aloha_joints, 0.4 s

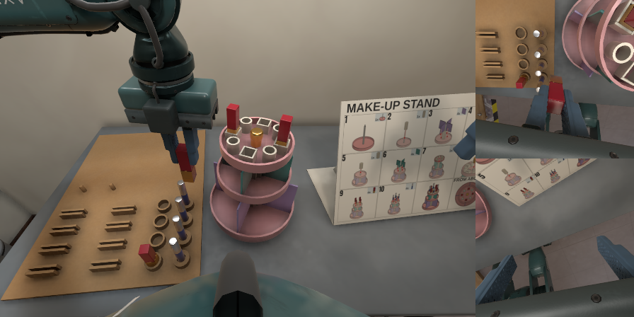R joints 137 80 -102 121 -64 115 -125, 302 -351 319, -1 -1 -100, -16 -99 1, 110. L joints 117 32 -95 115 -65 90 -106, 357 86 261, 0 1 -100, -13 -99 0, 18. Torso joints 318. Base. Camera 111 0 499, 71 0 -70, 0 -100 0
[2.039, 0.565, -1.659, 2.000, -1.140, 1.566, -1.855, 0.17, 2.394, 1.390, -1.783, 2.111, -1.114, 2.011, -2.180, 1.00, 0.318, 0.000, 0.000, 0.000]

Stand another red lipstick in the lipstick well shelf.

[2.092, 0.315, -1.571, 1.686, -1.058, 1.664, -2.045, 0.00, 2.394, 1.389, -1.782, 2.110, -1.113, 2.012, -2.179, 1.00, 0.318, 0.000, 0.000, 0.000]
